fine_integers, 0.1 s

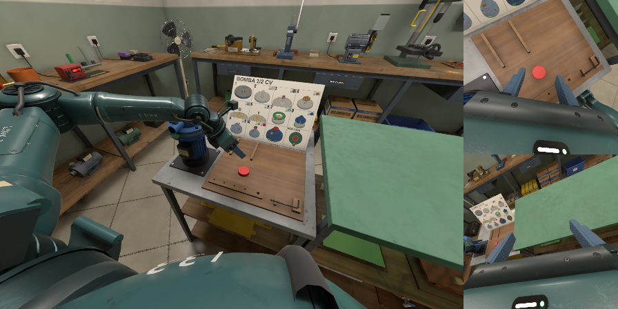R 214 -502 483, 86 4 -50, -4 -99 -14, 110. L 503 154 145, 40 -40 -82, -70 -71 0, 60. Base. Head 20 42. Camera 107 29 497, 69 26 -67, 35 -94 0
21389,-50182,48301,-26294,1551,-15064,11000,50319,15444,14475,25880,-10586,8082,6003,0,0,0,3547,7410

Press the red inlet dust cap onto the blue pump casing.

21406,-50189,48292,-26297,1549,-15060,11000,50759,13995,11106,26812,-7576,9803,6003,-3,-12,-3,3528,7405
